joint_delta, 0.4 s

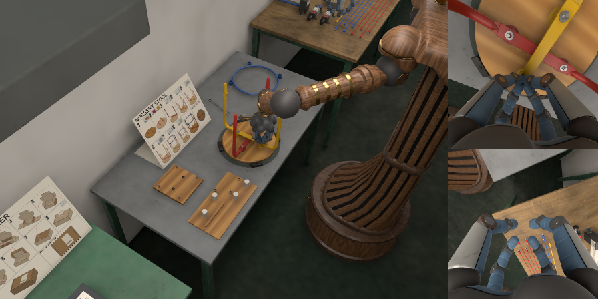R joints 83 87 -83 117 90 -98 98, 539 -487 388, 0 0 -100, 43 -90 0, 40, tips 0 -30 179, 30 0 179, 0 30 179, -29 0 178. L joints 58 90 -130 112 72 -53 -136, 542 346 70, 0 1 -100, 96 -28 0, 5, tips 0 12 179, 12 0 179, -1 -13 179, -13 -1 178. Torso joints 378. Base. Camera -42 1617 1579, 35 -55 -75, -84 -54 1

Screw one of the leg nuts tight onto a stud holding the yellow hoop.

R501500501501501500500501i500500500m500500500r500500500 L524477529501497463701501t500501500i501499499m501500500r500501501 B500500500
